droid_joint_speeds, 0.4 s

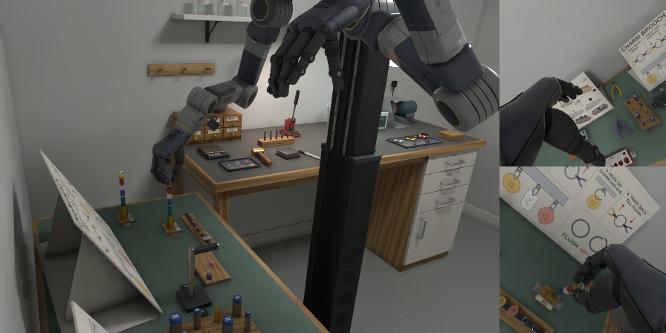R joints 70 24 -108 99 2 -59 35, 440 -103 161, 0 -1 -100, 98 18 0, 9, tips 14 35 124, 24 57 125, 6 61 126, -10 43 56, -22 42 51. L joints 87 68 -44 110 74 -103 6, 383 420 514, 0 0 -100, -100 0 0, 96, tips 15 12 123, 21 -106 124, 4 -106 125, -13 -107 122, -28 -104 102. Torso joints 818. Base. Camera 753 922 617, -45 -82 -36, -88 47 5

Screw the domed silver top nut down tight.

[-0.45, 1.07, -0.14, -0.28, 1.97, 0.85, -1.63, 0.82, 0.001, -0.003, 0.001, 0.000, 0.004, 0.000, 0.003, -0.001, 0.000, 0.000, -0.005, 0.015, -0.001, -0.003, 0.013, 0.00, 0.00, 0.00, 0.00, 0.00, 0.00, 0.00, 0.00, 0.000, 0.000, 0.000, 0.000, 0.000, 0.000, 0.000, 0.000, 0.000, 0.000, 0.000, 0.000, 0.000, 0.000, 0.000, 0.000, 0.000, 0.000, 0.000]
